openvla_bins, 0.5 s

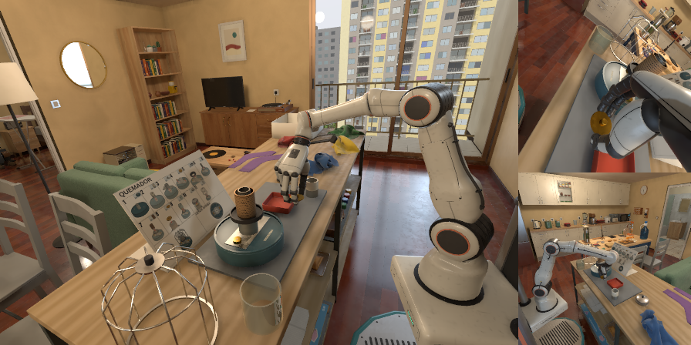R 146 89 999, 7 91 41, -59 37 -72, 46, tips 21 32 177, 34 99 178, 9 99 178, -14 60 80, -31 59 73. Camera 1426, -8 -91 -40

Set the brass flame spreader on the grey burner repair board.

160 169 169 125 106 118 60 128 128 128 128 128 128 128 127 128 128 128 128 128 128 127
